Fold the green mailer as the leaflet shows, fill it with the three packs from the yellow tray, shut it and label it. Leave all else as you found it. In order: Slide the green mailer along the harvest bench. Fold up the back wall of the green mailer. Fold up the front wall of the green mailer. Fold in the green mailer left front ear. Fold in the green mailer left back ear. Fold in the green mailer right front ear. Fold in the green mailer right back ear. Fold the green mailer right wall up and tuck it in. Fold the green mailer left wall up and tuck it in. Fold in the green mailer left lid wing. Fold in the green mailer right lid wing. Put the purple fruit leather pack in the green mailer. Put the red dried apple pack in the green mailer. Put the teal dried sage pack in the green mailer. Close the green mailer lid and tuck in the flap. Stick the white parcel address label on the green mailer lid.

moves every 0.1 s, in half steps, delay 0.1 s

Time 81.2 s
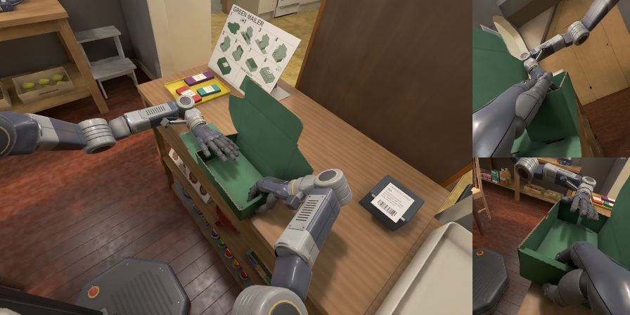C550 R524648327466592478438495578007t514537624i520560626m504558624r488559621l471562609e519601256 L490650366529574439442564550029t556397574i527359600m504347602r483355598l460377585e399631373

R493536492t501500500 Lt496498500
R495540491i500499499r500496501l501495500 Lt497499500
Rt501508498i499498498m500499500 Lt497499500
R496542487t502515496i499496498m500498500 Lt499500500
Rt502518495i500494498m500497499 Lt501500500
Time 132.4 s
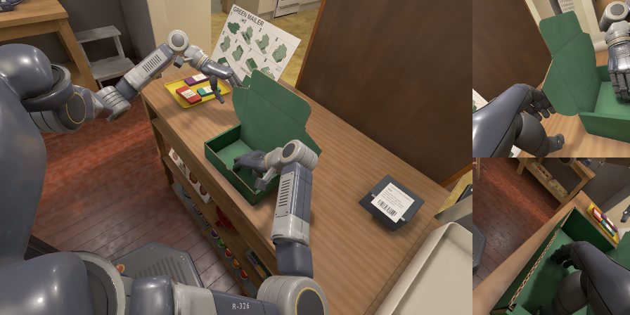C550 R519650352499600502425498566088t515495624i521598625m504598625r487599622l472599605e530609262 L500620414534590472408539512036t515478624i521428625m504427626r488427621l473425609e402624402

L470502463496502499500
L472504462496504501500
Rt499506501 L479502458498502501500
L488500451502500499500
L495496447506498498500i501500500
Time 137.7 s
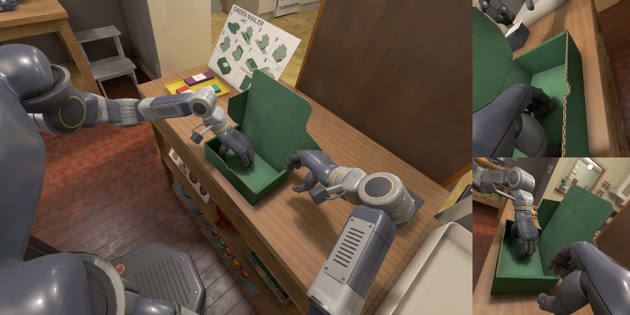C550 R545618334474594521478473594042t515519624i521575625m504576625r487576622l472578609e531606239 L508650368500600500407500536060t515491624i521416625m504417625r488415621l473413609e415628398

Li499499500m501498501
R500498500
R501498502 Lm500498501
hold
Li500499501
Lm500497502
hold
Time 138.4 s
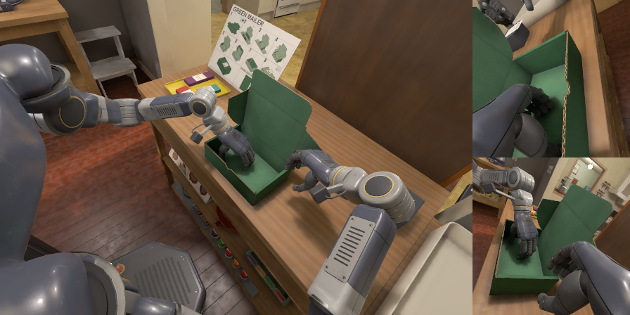C550 R545618335474594521478473594042t515519624i521575625m504576625r487576622l472578609e531606239 L508650368501600500407501536060t515491624i521416626m504416625r488415621l473413609e415628398

R527502492507508502500t500501500r500497500l500497500 Lm500497501
R575504480518524505500t501509499i500496500m500498500 Lt501498501
R603504490521530506500t500502500i500499500m500499500e494510495 Lm500497501
R604504519516524504500t501509499i500495500m500497500e511488530
R571502548509514502500t499498501i500499500e517480549
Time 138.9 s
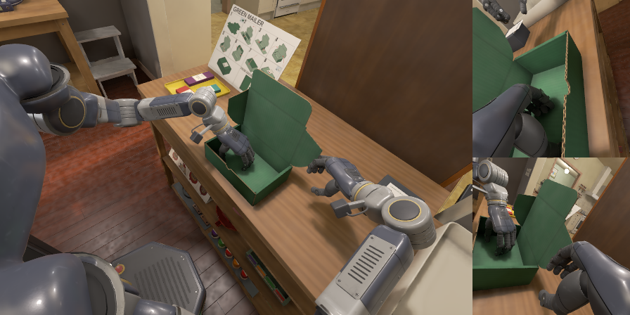C550 R565619335476590537496461592035t516524624i521573625m504574625r487573622l472575609e531607240 L508650368500600500407500536060t515491625i521416626m504417625r488415621l473413609e415628398

R516500562t500505500i500497500 Lt502498500i500498500m500496501
R478498546t499496501i500501500 Lt501497500i500500499m500499500
R462498513500500500500 L498514499t501492500i500503500m500501500
R460500485501500502500 Lt501489499i500506499m500503499
R461502474501498504500t500498500 Lt501491499i500505500m500502500
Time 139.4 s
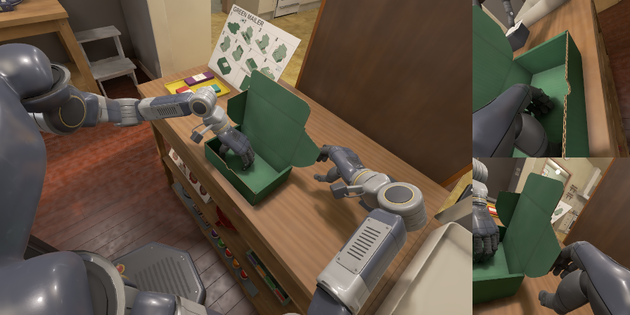C550 R562619342476589539498459591035t515522625i521572625m504572625r487573622l472575609e531608243 L508650368500600500407500536058t515490625i521417625m504417625r488415621l473413609e416628398

R460502477 Lt500493499i500503500
R455502482499498502500 Lt500497500i500501500m500499500
R451500489500500500500e488514472 Lt500499500
R448496499500502494500i501500501 Lt500501500i500499500
R448492507499502490500
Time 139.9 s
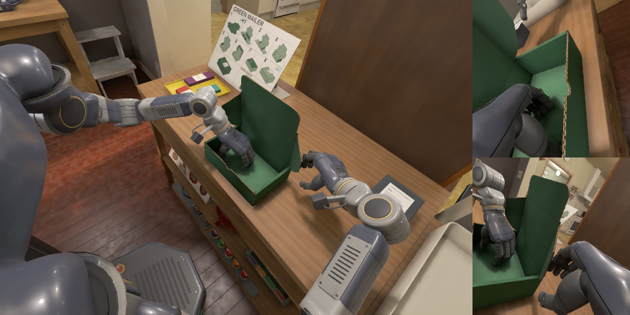C550 R549619338478589539499459591035t515521624i520571625m504572625r487573622l472575609e526614234 L508650368500600500407500536054t515487624i521418625m504418625r488415621l473413609e416628398

R448492515501504489500i502501501 Lt500502501m500498501
R452494522501504489500
R459496529500504487500 Li500498501
R465496537500506485500i501502500 Lt500503500
R473498543500506485500e511486516
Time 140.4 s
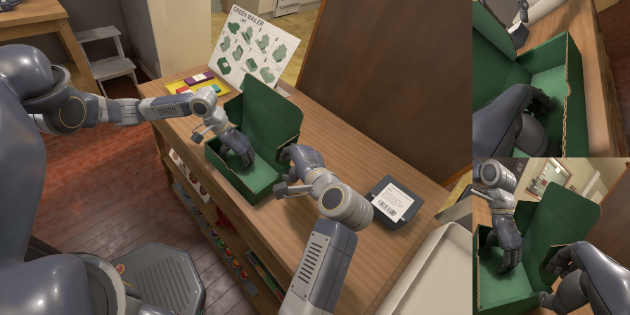C550 R539618344489591541499459591035t515521624i522572626m504571625r487573622l472575609e525615234 L508650368500600500407500536054t515487624i521418625m504418625r488415621l473413609e416628398

R481498547500506485500i500501499e514482521
R488498550500504485500i499500500e517484528
R495498539501502489500i499500500m501503501
R499498519501502496500
R499500488r500502500
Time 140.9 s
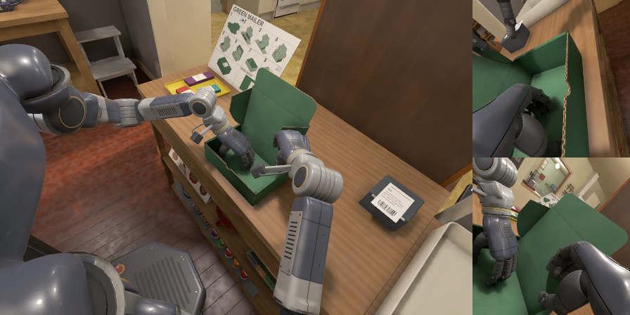C550 R537617354499591541498459591036t515521624i521573626m504572626r488571622l472575609e528612239 L508650368501600500407501536054t515487624i521418625m504417625r488415621l473413609e415628398

R495500456m500501500
R500498437
R514494433m499501500
R524490434e483500455
R531488436
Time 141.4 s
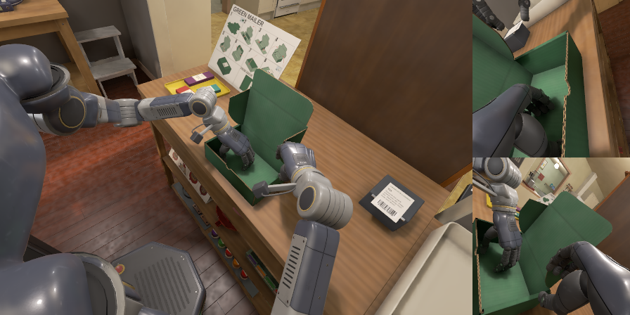C550 R539616339500591541498459591037t515521624i521573626m504573626r487573622l472575609e523615227 L508650368501600500407501536054t515486624i521418626m504417625r488415621l473413609e415628398

R526490453m500499500
R510496478
hold
hold
hold
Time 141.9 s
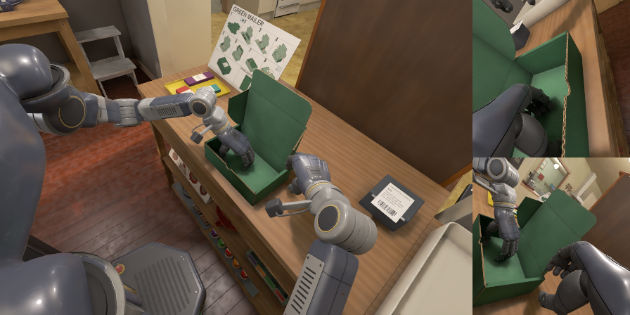C550 R543615332499591541498459591036t515521624i521573626m504572625r487573622l472575609e521615224 L508650368501600500407501536054t515487624i521418626m504417625r488415621l473413609e415628398

hold
R507466475489488499500 L496476501t500504500
R512430450479478498500 L496438501t500505500i500496500m500497500r500499500l500499500
R511414440476474497500e542406500 L499412498t500504500i500497500m500497500r500498500l500497500e531452533
R508420443479474498500e532412503 L494410500t500504501i500497500r500497500e528450531
R502450464487484500500 L473420514499490498500t500502500m500498500e503464524
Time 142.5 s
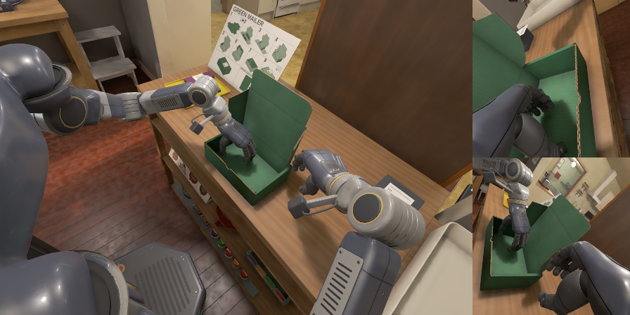C550 R546601322496596527483472595036t515521624i521573626m504572625r487573622l472575609e529597224 L508637368500600500407499536062t515492624i521414626m504414625r487414621l473411609e421619404

L448436530499476498500e472482517
L423462550499462498500e435504505
R498500501 L406484563499454496500e407522490
L398492570499450496500e397532476
L398494570499448496500e402530466
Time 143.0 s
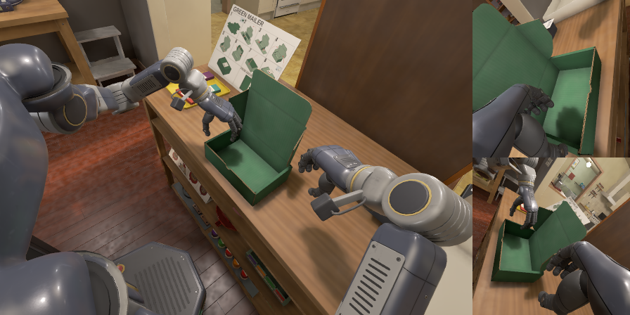C550 R546597319494597523479476595036t515521624i521573626m504572625r487573622l472575609e530595224 L490625380503600500400503505065t515493624i521413626m504413625r487412621l473410609e401622403

L410494577499446498500e418524464
L427494584499444498500e438516468
L452496591499444496500e461508480
L475496597499444496500e484500494
L486496602499444498500e500490508
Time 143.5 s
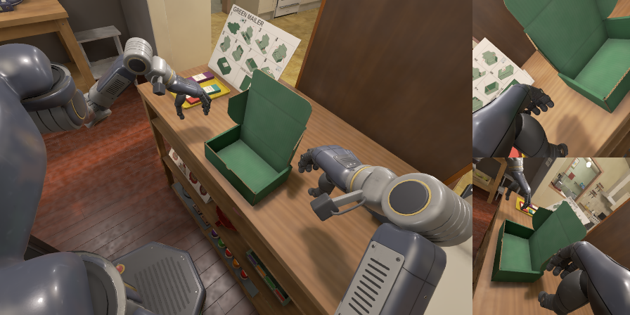C550 R546597319494597523479476595036t515521624i521573626m504572625r487573622l472575609e530595224 L471623403507600501411506454065t515493624i521413626m504413625r487412621l473410609e386626396

L491496603499442498500e508486514
R498500499 L495496602501442496500e514486519
L495496602501444496500e519484522
L495496604501444496500e526480524
L495494604501442496500e530476524
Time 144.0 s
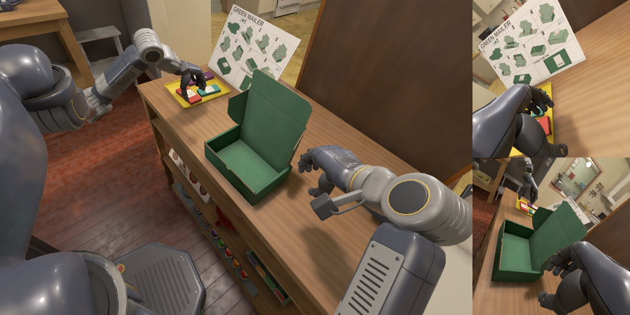C550 R546597319494597523479476595036t515521624i521573626m504572625r487573622l472575609e530595224 L469622432509600503448507415065t515493624i521413626m504413625r487412621l473410609e390621401

L495494602501442496500e535474527
L497496601501444496500e540470528
L497496601501444496500e544466529
L495494602501442496500e550462529
L495494602501442496500e556458527
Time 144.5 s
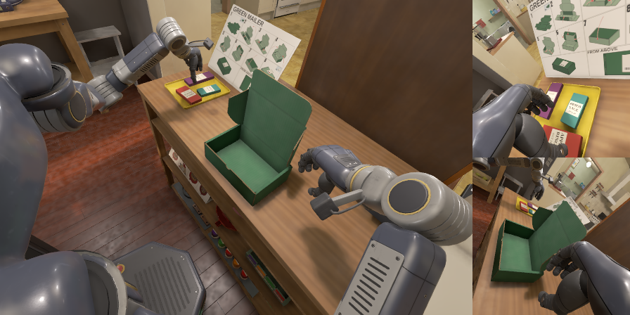C550 R546597319494597523479476595036t515521624i521573626m504572625r487573622l472575609e530595224 L468621461510599508500508400065t515493624i521413626m504413625r487412621l473410609e401613409

L497494601501444496500e564454525
L498496599501444496500e571448523
L497500595501446498500e577440519
L497524580501454498500
L497550559501466498500
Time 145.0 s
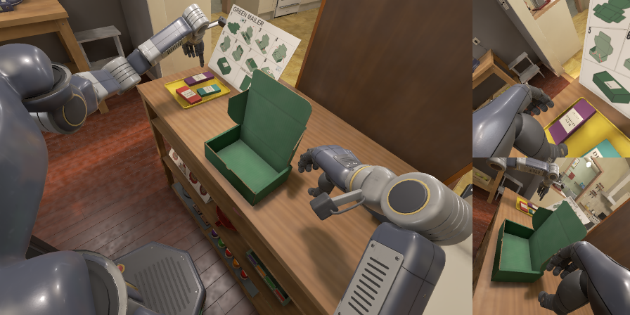C550 R546597319494597523479476595036t515521624i521573626m504572625r487573622l472575609e530595224 L467621488508599511551506414065t515493624i521413626m504413625r487412621l473410609e419599414

L499542532502480499500
L500514508502494499500
L499500498
hold
hold
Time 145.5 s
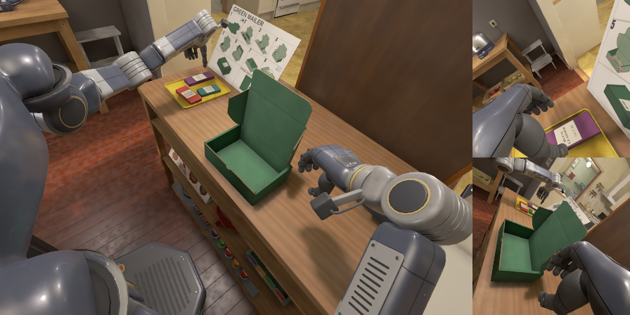C550 R546597319494597523479476595036t515521624i521573626m504572625r487573622l472575609e530595224 L466628494508599513561506421065t515493624i521413626m504413625r487412621l473410609e423598413

hold
hold
L501498498
hold
hold
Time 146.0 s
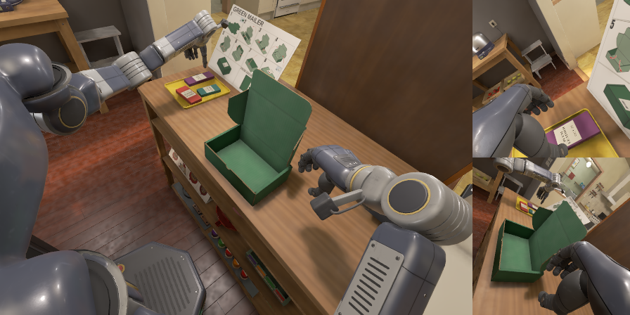C550 R546597319494597523479476595036t515521624i521573626m504572625r487573622l472575609e530595224 L467628495507599513561506421065t515493624i521413626m504413625r487412621l473410609e423598413

R499500496
hold
L497518497
L496564495500498500500
L494588495500496500500
L497574497
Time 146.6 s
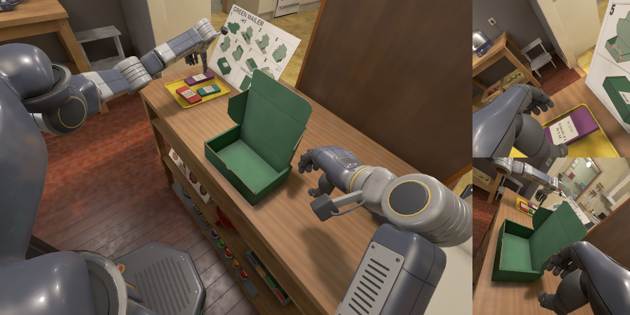C550 R546597319494597523479476595036t515521624i521573626m504572625r487573622l472575609e530595224 L466642494507599513562505422065t515493624i521413626m504413625r487412621l473410609e423604411

L499550496
L501532496
L502520493
L504512493
L502508493
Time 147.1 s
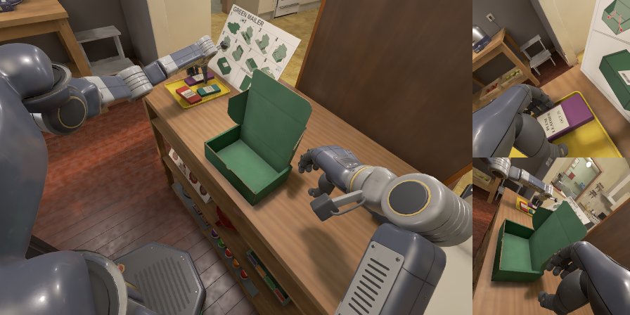C550 R546597318494597524479476595036t515521624i521573626m504572625r487573622l472575609e530595224 L467648493507599514562506422066t515493624i521411626m504413625r487412621l473410609e424608410

hold
hold
Lt500495500i500503500m500503500r500504500l500502500
Lt500494500i500505500m500505500r500505500l500504500
Lt500494500m500505500r500505500l499504500
L499506496t500495500i500505500m500505500r500505500l499504500
